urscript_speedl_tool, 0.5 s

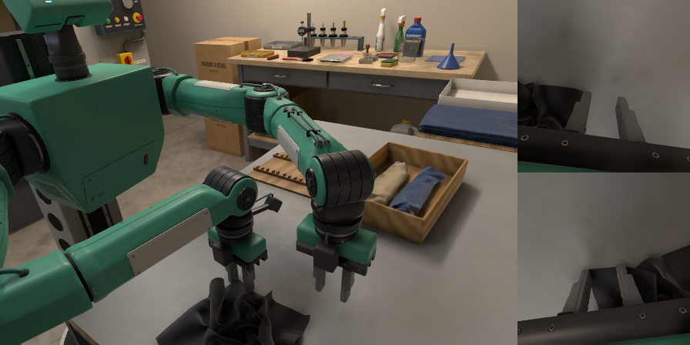R -66 501 479, 0 100 -1, 74 0 -68, 34. L 95 439 397, 0 100 0, 83 0 -55, 33. Base. Camera 514, -3 48 88, 100 6 0

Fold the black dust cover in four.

speedl(in_tool([0.001, -0.008, 0.001, 0.00, 0.00, 0.00]), a=5) # right
rq_move(202) # right
speedl(in_tool([0.000, 0.000, 0.000, 0.00, 0.00, 0.00]), a=5) # left
rq_move(178) # left
set_base([0.000, 0.000, 0.000])
